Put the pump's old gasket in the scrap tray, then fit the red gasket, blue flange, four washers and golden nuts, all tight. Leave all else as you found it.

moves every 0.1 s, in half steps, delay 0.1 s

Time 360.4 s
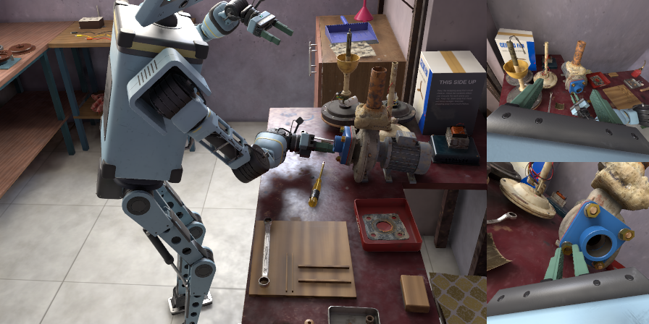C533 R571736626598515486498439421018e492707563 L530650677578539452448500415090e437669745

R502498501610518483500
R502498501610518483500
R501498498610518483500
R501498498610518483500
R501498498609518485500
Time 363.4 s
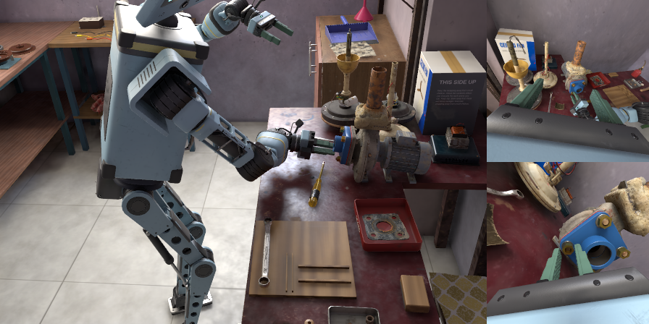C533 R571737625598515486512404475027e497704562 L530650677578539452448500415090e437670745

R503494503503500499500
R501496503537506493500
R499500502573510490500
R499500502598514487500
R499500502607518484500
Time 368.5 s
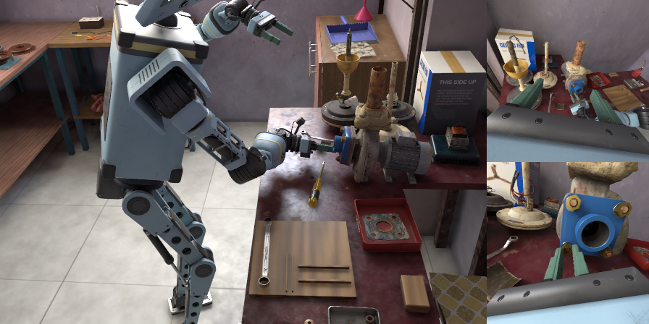C533 R571737626598516487490477403018e490709564 L530650677578539452448500415090e437669745

R500498500608518483500
R501496498610518483500
R501496498609518485500
R500496496609520485500
R500498496608520483500
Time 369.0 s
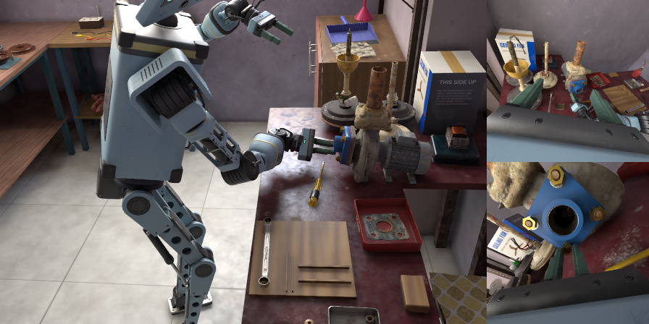C533 R572736627598516488480578441018e484712566 L530650677578539452448500415090e437669745

R500498496607520484500
R500498494605520486500
R500500494598518487500e490504504
R498500493568514491500
R498502493536508495510
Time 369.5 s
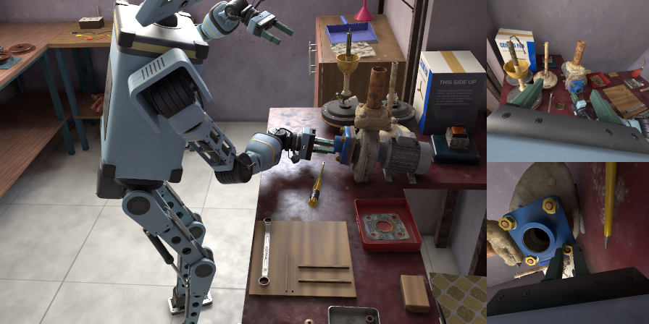C533 R572736627598515488487598515018e480713567 L530650677578539452448500415090e437669745

R498502493496502500509
R500502496458496507500
R500500500425488511500
R500502500402484515500
R500502500393484516500
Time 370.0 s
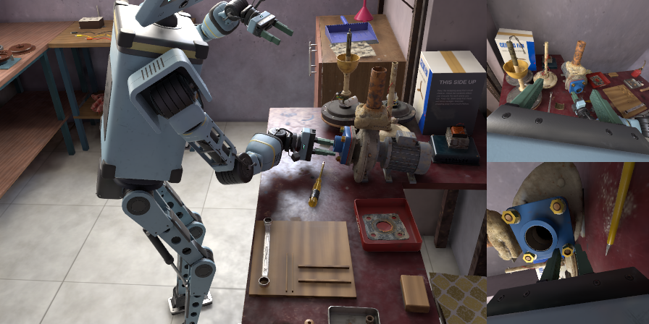C533 R572736626598515487482594470027e482713566 L530650677578539452448500415090e437669745

R500500500391484515500
R501500498391482515500
R501500498390482517500e526488489
R500500500390482517500
R500500500391484515500
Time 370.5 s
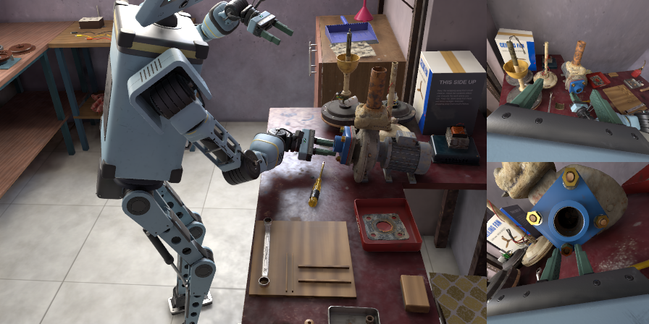C533 R572736626598515487484520403027e488710564 L530650677578539452448500415090e437669745

R499502497393484516500
R500500500392482517500
R500498500390482517500
R501498498391482515500
R502496501395484514500
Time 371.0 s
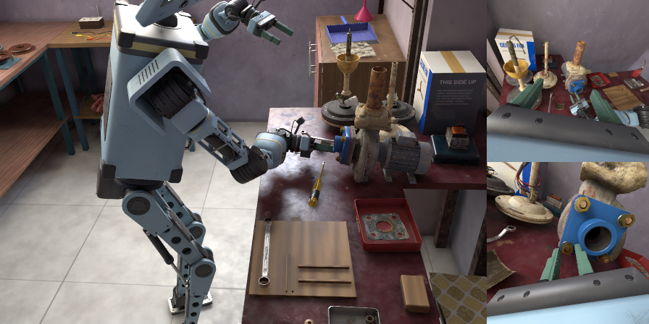C533 R572736625598515486502427432027e493707563 L530650677578539452448500415090e437669745

R500498500402486515500
R500498500429488511500
R502496501461492506487
R501494503501500498500e506494500
R501496503537506493500
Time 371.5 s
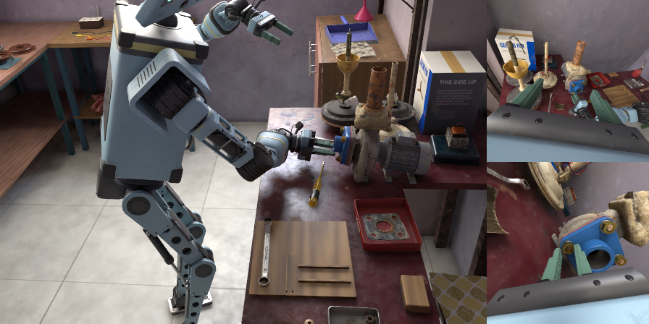C533 R572736625598515486510404473019e497704563 L530650677578539452448500415090e437669745

R499500502573512490500
R499500502598514485500
R499500502608516483500
R499500502610518483500
R499498502609518485500
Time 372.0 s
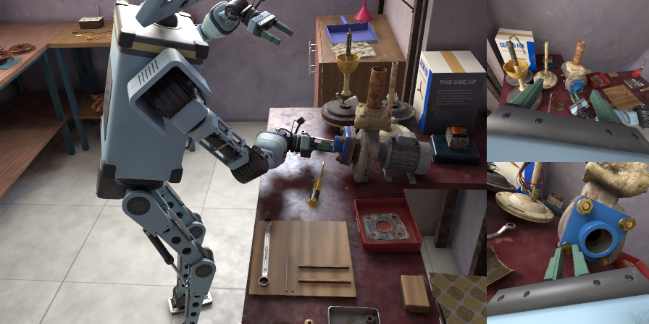C533 R572737626598515486495455411018e491708564 L530650677578539452448500415090e437669745

R500498500610518483500
R500498500610518483500
R501496498608518483500
R501496498608518483500
R500496496609520485500
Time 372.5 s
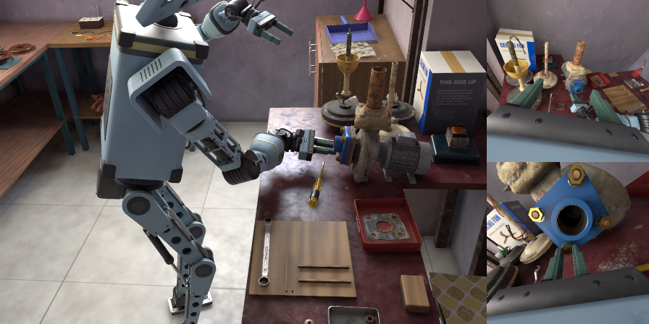C533 R572736627598515488481561423018e485711565 L530650677578539452448500415090e437669745

R500498496609520485500e485506505
R500498496607520484500
R500498494605520484500
R498498493598518485500
R498500493568514491500
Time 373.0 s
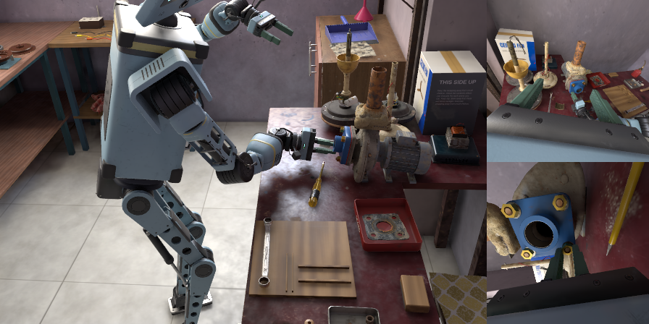C533 R572736627598515488485599502018e481713567 L530650677578539452448500415090e437669745

R498502493534508496510
R498502493488500502509
R498502495448494507500
R500502500418488513500
R500502500400484514500
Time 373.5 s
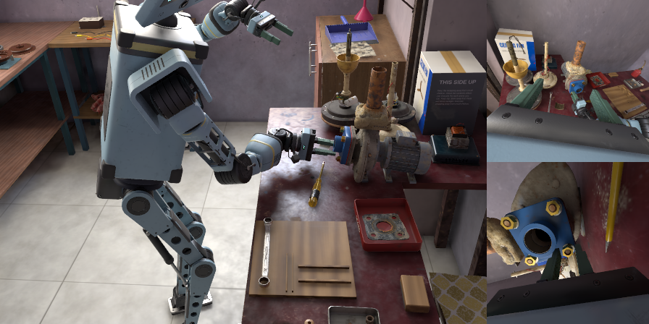C533 R572736626598515487483597482027e481713567 L530650677578539452448500415090e437669745

R500500500393482516500e523490490
R500502500390484517500
R501500498391484515500
R498502499390482517500
R500498500390482517500
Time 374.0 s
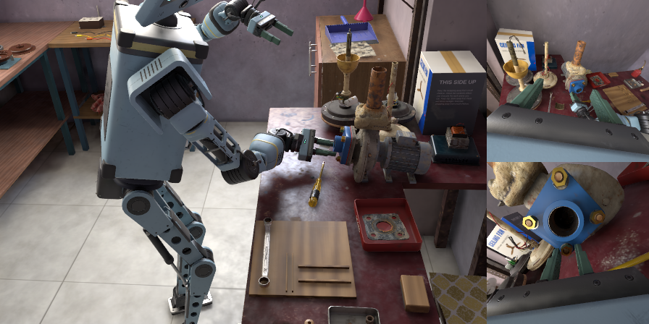C533 R572736626598515486483522404027e487710565 L530650677578539452448500415090e437669745

R501500498391482515500
R501500498391482515500
R501500498390484517500e528484494
R500498500392484517500
R500498500393482516500
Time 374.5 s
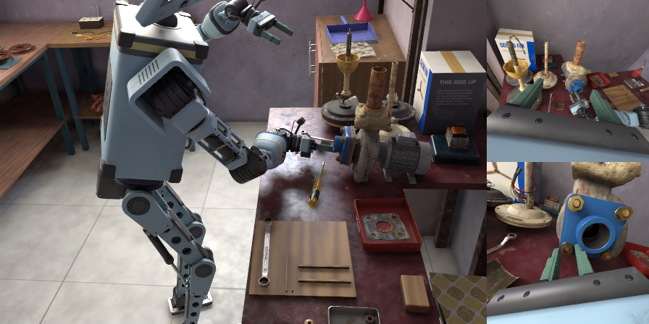C533 R572737625598515486499435424027e493707563 L530650677578539452448500415090e437670745

R502494501395482514500
R500498500404484514500
R502498501441490509500
hold
R501494503498500499487
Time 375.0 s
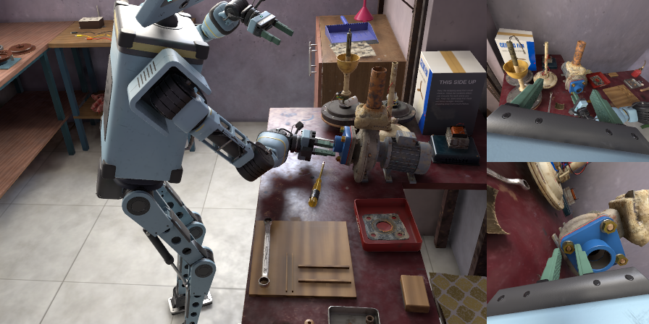C533 R572737625598515486513403480027e497704563 L530650677578539452448500415090e437669745

hold
R501496503
hold
hold
hold
R500500500520502497500
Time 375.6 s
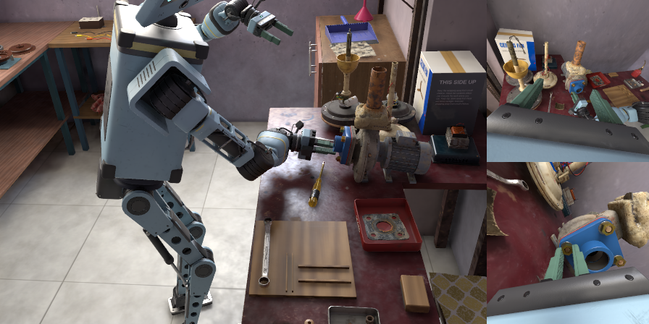C533 R572736625598515486512403480018e497704563 L530650677578539452448500415090e437669745

R500500500543506494500
R500500500574512488500
R499500502596516486500
R500500500607518484500
R500500500608518483500
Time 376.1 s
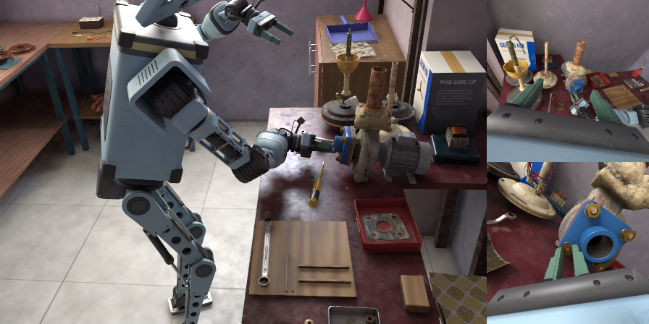C533 R572736626598515486498440420018e492707563 L530650677578539452448500415090e437669745

R500498500608518483500
R500498500609518485500
R500498500609518485500
R501498498610518483500e484508507
R501498498610520483500
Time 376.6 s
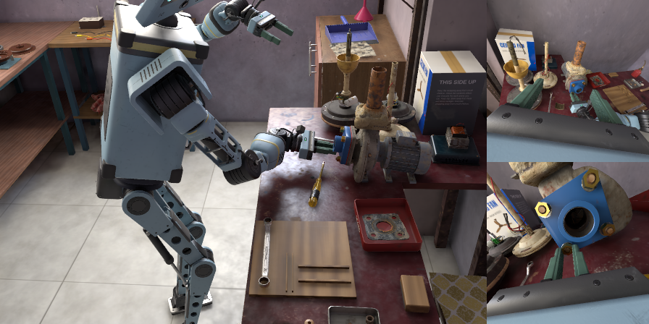C533 R572737626598516488483537409018e486711565 L530650677578539452448500415090e437669745

R501498496609520485500
R500498496607520484500
R500498496607520484500
R500498494605518486500
R500500494596518486500
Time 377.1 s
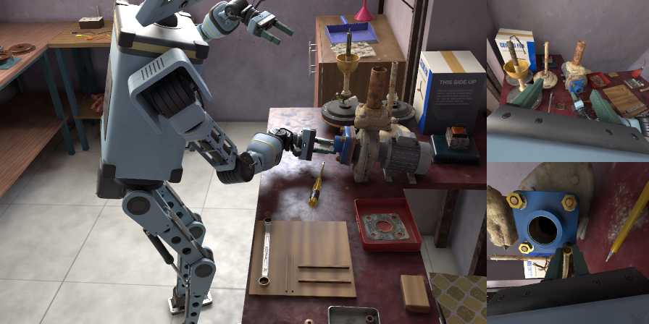C533 R572736627598515488483598486018e481713567 L530650677578539452448500415090e437669745

R498500493568514491500
R498502493535508494510
R498502493496502500509
R500502496461496506500e511496494
R500502500426488512500
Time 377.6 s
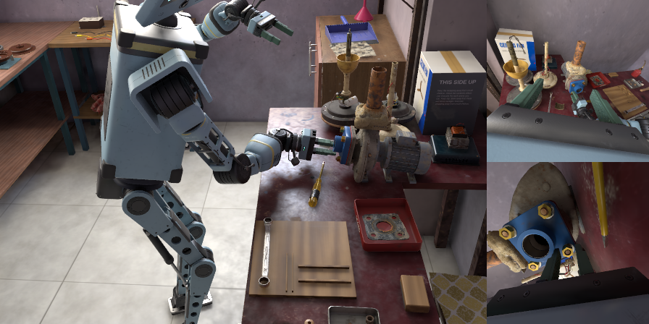C533 R572736626598515487485599499027e480713567 L530650677578539452448500415090e437669745

R500502500402484515500
R499500502393484516500
R500500500391484515500
R501500498390482517500
R501502498390482517500
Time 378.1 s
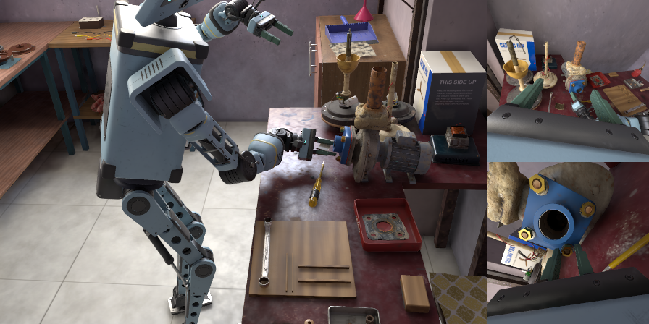C533 R572736626598515487480557420027e485711566 L530650677578539452448500415090e437669745

R500500500391482515500e524486492
R500500500391482515500
R501500498390484517500
R498500499390484517500
R500498500391482515500
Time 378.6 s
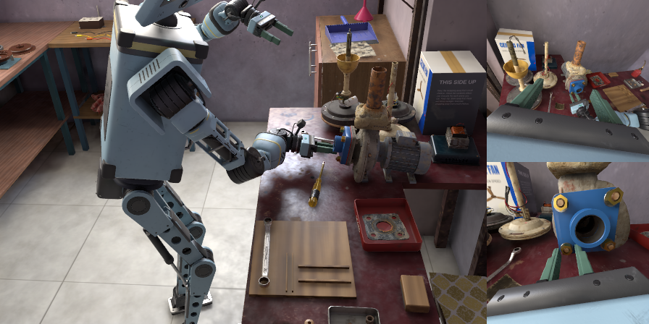C533 R572736626598515486493459409027e491708564 L530650677578539452448500415090e437669745

R500498500393482516500
R502494501395484516500
R500498500402484515500e527482496
R500498500429488511500
R502496501462494504487
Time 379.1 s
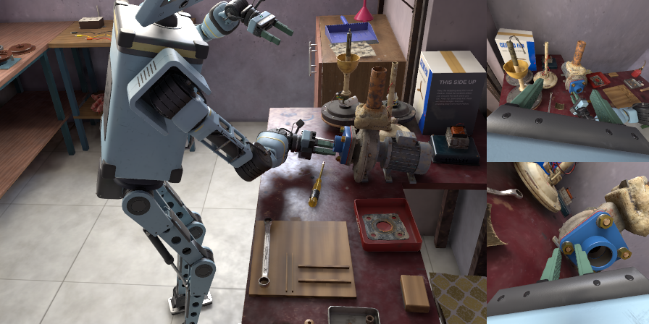C533 R572737625598515486511404475027e496704563 L530650677578539452448500415090e437669745

R501494503501500498500
R501496503537506493500
R499500502573510490500
R499500502598514487500
R499500502607518484500
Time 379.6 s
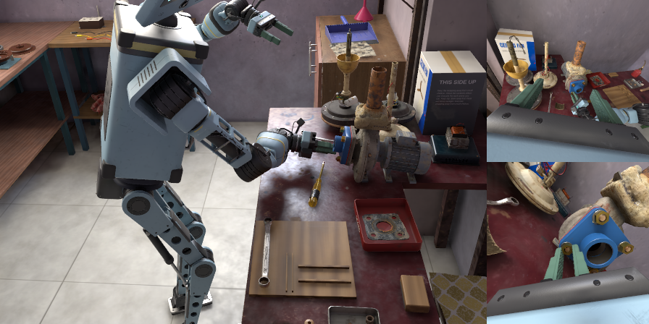C533 R572736625598516486503423437018e494706563 L530650677578539452448500415090e437669745

R499500502610518483500
R499498502610518483500
R500498500610518483500
R500498500610518483500
R501496498610518483500
